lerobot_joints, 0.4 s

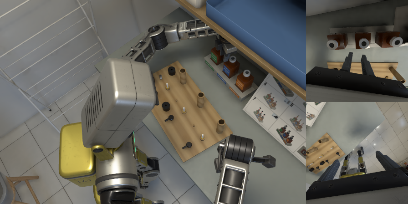R joints 128 38 -99 104 -58 97 -114, 380 -138 1209, 0 0 -100, 0 -100 0, 110. L joints 71 53 -58 68 73 -101 20, 520 414 1011, 0 1 -100, 15 -99 -1, 27. Torso joints 469. Base. Camera 242 -325 2049, -6 48 -88, 98 -12 -13
{"right_j1.pos": 128.0, "right_j2.pos": 38.1, "right_j3.pos": -99.4, "right_j4.pos": 104.2, "right_j5.pos": -57.7, "right_j6.pos": 96.8, "right_j7.pos": -114.4, "right_grip.pos": 100, "left_j1.pos": 71.2, "left_j2.pos": 52.6, "left_j3.pos": -58.2, "left_j4.pos": 68.5, "left_j5.pos": 72.6, "left_j6.pos": -100.8, "left_j7.pos": 19.8, "left_grip.pos": 24, "t1.pos": 469.4, "forward.pos": 0.0, "left.pos": 0.0, "turn_left.pos": 0.0}

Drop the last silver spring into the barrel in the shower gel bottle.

{"right_j1.pos": 128.0, "right_j2.pos": 38.2, "right_j3.pos": -99.4, "right_j4.pos": 104.2, "right_j5.pos": -57.8, "right_j6.pos": 96.8, "right_j7.pos": -114.4, "right_grip.pos": 100, "left_j1.pos": 59.2, "left_j2.pos": 75.0, "left_j3.pos": -54.8, "left_j4.pos": 96.4, "left_j5.pos": 82.7, "left_j6.pos": -96.4, "left_j7.pos": 26.4, "left_grip.pos": 27, "t1.pos": 469.7, "forward.pos": 0.0, "left.pos": 0.0, "turn_left.pos": 0.0}
